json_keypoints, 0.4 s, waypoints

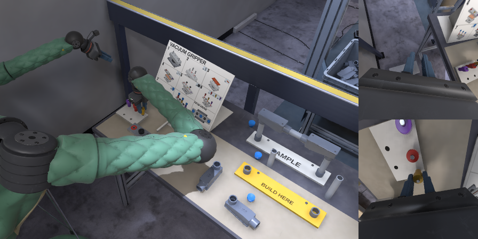R 744 -85 57, 0 0 -100, 98 -20 1, 24. L 898 222 157, 55 -45 -70, -62 -78 1, 19. Camera -143 -794 1153, 60 34 -72, 49 -87 0
{"right": {"points": [743.0, -85.0, 176.8, 722.3, -80.9, 56.6, 764.9, -89.7, 56.9]}, "left": {"points": [831.2, 276.3, 241.1, 885.4, 206.8, 157.4, 910.1, 237.6, 157.1]}}

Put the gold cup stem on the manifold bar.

{"right": {"points": [725.5, -102.4, 219.6, 716.0, -105.8, 99.6, 735.0, -99.6, 99.6]}, "left": {"points": [830.9, 276.0, 241.6, 885.1, 206.7, 157.7, 909.8, 237.5, 157.5]}}
